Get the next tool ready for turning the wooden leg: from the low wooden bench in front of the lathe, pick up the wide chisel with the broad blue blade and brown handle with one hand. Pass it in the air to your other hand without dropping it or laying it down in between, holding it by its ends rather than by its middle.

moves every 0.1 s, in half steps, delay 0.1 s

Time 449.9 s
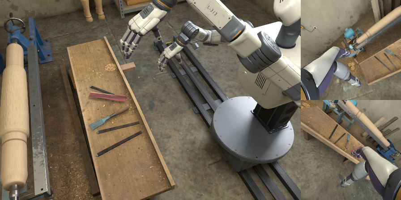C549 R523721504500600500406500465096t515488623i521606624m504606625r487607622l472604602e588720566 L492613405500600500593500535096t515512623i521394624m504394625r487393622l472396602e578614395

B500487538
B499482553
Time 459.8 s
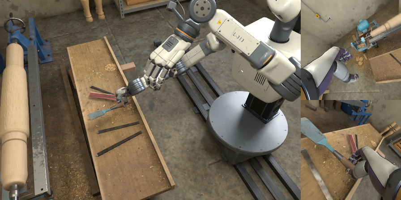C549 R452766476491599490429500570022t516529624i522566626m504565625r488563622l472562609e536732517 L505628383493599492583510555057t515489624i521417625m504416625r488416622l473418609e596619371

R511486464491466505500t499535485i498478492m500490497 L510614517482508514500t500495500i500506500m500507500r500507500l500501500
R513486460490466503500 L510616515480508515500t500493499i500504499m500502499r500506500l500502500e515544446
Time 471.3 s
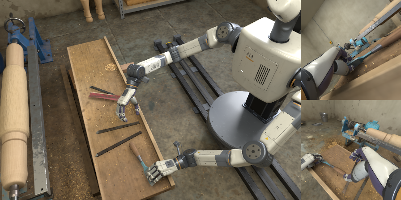C549 R470736431521587456423487437060t515509624i521584626m504585626r487585622l472587609e529721529 L491784375431567472563574523000t516460624i525446625m504447625r488448621l473450608e602722369

L498496500t499500500i498501500m499500500r499500500l501500500
L496494499t499502500i498498500m500498500r499498500l501498500
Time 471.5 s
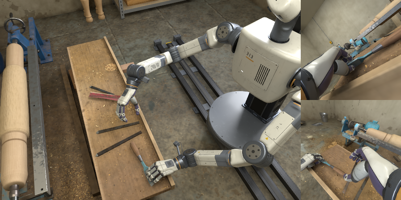C549 R470736431521587456423487437060t515509624i521584626m504585626r487585622l472587609e529721529 L491783375431567472563574523000t516461624i525446626m504447626r488447621l472450608e602722369

L496494497t499503500i499496500m500496500r500496500l500496500
L500494500t499507500i500490500m500490500r500492500l500486501
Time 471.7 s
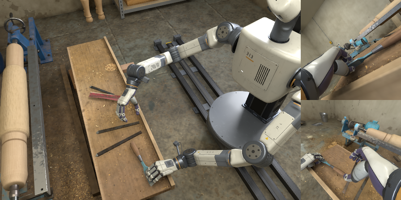C549 R470736431521587456423487437060t515509624i521584626m504585626r487585622l472587609e529721529 L491783375431567472563574523004t516464625i523445626m503446626r487446621l473449608e602722368

L511496505t500507500i499492500r500491500
L521498509t500506499i498496500m500495500l500492500
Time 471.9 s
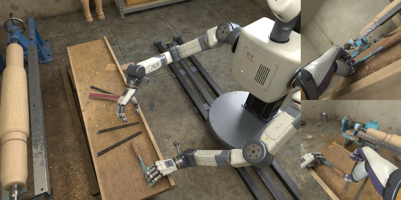C549 R470736431521587456423487437060t515509624i521584626m504585626r487585622l472587609e529721529 L491782375431567472563574522014t515468625i523439626m503439626r487441621l472441609e602721368

L528500511t500503499l500496500
L534496512
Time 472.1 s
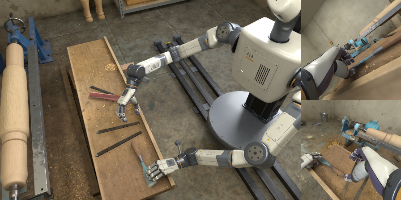C549 R470736431521587456423487437060t515509624i521584626m504585626r487585622l472587609e529721529 L493782376431567472563574522020t515471624i522436626m503437626r487437621l473436609e604722367

L538486515
L547472518t500504501i500494500m500494500r501494500l500493500e527490460
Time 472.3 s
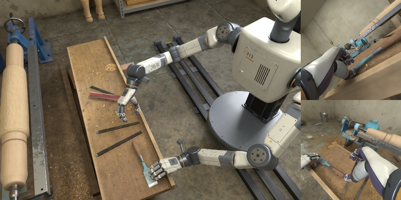C549 R470736431521587456423487437060t515509624i521584626m504585626r487585622l472587609e529721529 L497782377431567472563574523021t515472624i521437626m504437626r487437621l473435609e606722365

L553456523e532482451
L557442523t500509500i500488500m500489500r500489500l500488500e536478449
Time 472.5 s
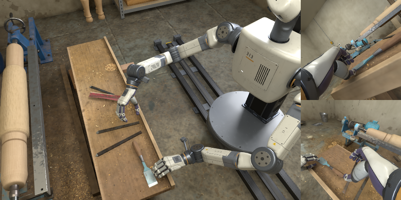C549 R470736431521587456423487437060t515509624i521584626m504585626r487585622l472587609e529721529 L503777380431567472563574523028t515475625i521432626m504432626r488432621l473429609e610720358

L560430524t500511500i500489500m500489500r500488500l500490500e538478449
L555428521l500492500e532476455
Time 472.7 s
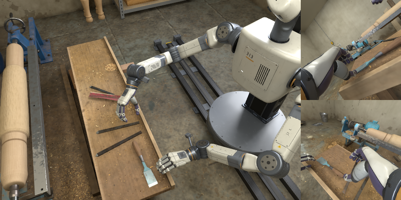C549 R470736431521587456423487437060t515509624i521584626m504585626r487585622l472587609e529721529 L507772381431567472563574523037t515479625i521427626m504427626r487427621l472424609e612719356

L545434518t500504500
L534448514
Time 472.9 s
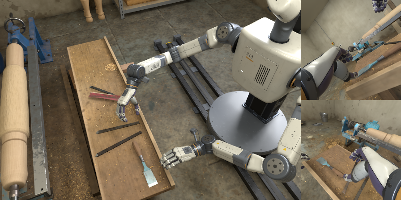C549 R470736431521587456423487437060t515509624i521584626m504585626r487585622l472587609e529721529 L513765383431567472563574523048t515485625i521422626m504422626r488421621l472419609e616717351

L524464511
L513478504
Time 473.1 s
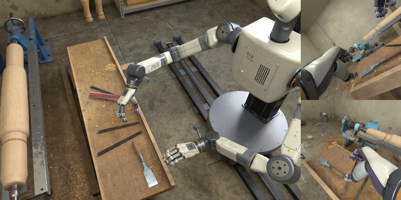C549 R470736431521587456423487437060t515509624i521584626m504585626r487585622l472587609e529721529 L517759385431567472563574523049t515485625i521421626m504421626r488420621l472418609e619715348

hold
L500498500
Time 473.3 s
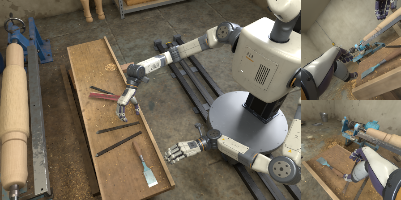C549 R470736431521587456423487437060t515509624i521584626m504585626r487585622l472587609e529721529 L517758385431567472563574523049t515485625i521421626m504421626r488420621l472418609e619715347

hold
hold
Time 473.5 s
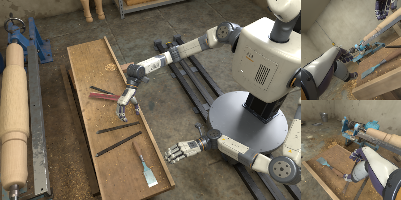C549 R470736431521587456423487437060t515509624i521584626m504585626r487585622l472587609e529721529 L517758385431567472563574523049t515485625i521421626m504421626r488420621l472418609e619715347

hold
hold
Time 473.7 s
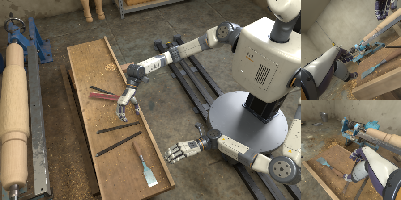C549 R470736431521587456423487437060t515509624i521584626m504585626r487585622l472587609e529721529 L517758385431567472563574523049t515485625i521421626m504421626r488420621l472418609e619715347

hold
hold
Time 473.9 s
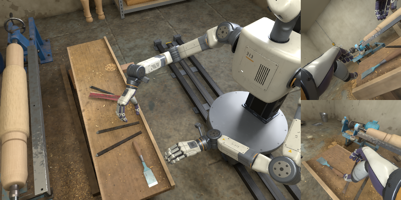C549 R470736431521587456423487437060t515509624i521584626m504585626r487585622l472587609e529721529 L517758385431567472563574523049t515485625i521421626m504421626r488420621l472418609e619715347

hold
hold
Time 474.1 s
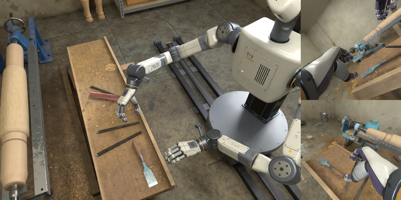C549 R470736431521587456423487437060t515509624i521584626m504585626r487585622l472587609e529721529 L517758385431567472563574523049t515485625i521421626m504421626r488420621l472418609e619715347

done
